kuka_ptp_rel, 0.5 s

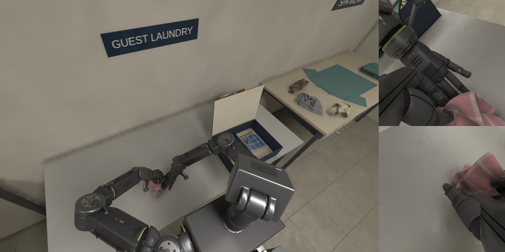R joints 75 11 -114 84 81 -46 -13, 427 33 33, -1 -34 -94, 0 94 -34, 25, tips 47 87 63, 23 121 81, 3 129 86, -14 119 85, -33 103 71. L joints 89 44 -125 100 113 -31 -54, 447 137 92, 0 8 -100, -1 100 8, 0, tips 13 -30 104, 18 -44 106, 4 -41 106, -10 -39 103, -23 -39 92. Torso joints 804. Base. Camera 29 197 1116, 55 -32 -77, -46 -89 5

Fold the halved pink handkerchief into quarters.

R: PTP_REL {A1 -1.54, A2 -1.64, A3 0.14, A4 -2.95, A5 0.09, A6 0.32, A7 -1.12}
R: GRIP(24.9)
L: PTP_REL {A1 -0.09, A2 0.00, A3 0.09, A4 -0.14, A5 0.12, A6 -0.08, A7 -0.17}
